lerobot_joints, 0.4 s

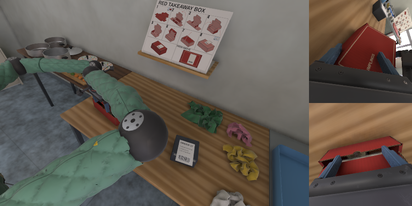R joints 116 25 -108 110 -74 76 80, 683 33 888, 6 0 -100, 1 100 0, 108. L joints 87 48 -84 100 134 -49 -14, 802 74 901, 0 -87 -49, -76 -32 57, 95. Torso joints 442. Base. Camera 394 -571 1475, 60 45 -66, 66 -75 8
{"right_j1.pos": 116.3, "right_j2.pos": 25.2, "right_j3.pos": -108.3, "right_j4.pos": 109.9, "right_j5.pos": -73.6, "right_j6.pos": 75.6, "right_j7.pos": 79.9, "right_grip.pos": 98, "left_j1.pos": 87.3, "left_j2.pos": 48.5, "left_j3.pos": -84.3, "left_j4.pos": 100.5, "left_j5.pos": 133.9, "left_j6.pos": -49.3, "left_j7.pos": -13.9, "left_grip.pos": 87, "t1.pos": 442.4, "forward.pos": 0.0, "left.pos": 0.0, "turn_left.pos": 0.0}

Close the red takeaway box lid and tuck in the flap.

{"right_j1.pos": 119.6, "right_j2.pos": 25.0, "right_j3.pos": -110.8, "right_j4.pos": 116.0, "right_j5.pos": -87.3, "right_j6.pos": 71.6, "right_j7.pos": 89.2, "right_grip.pos": 98, "left_j1.pos": 84.2, "left_j2.pos": 49.1, "left_j3.pos": -81.1, "left_j4.pos": 101.7, "left_j5.pos": 131.1, "left_j6.pos": -50.6, "left_j7.pos": -26.4, "left_grip.pos": 86, "t1.pos": 442.3, "forward.pos": -0.1, "left.pos": -0.1, "turn_left.pos": 0.0}
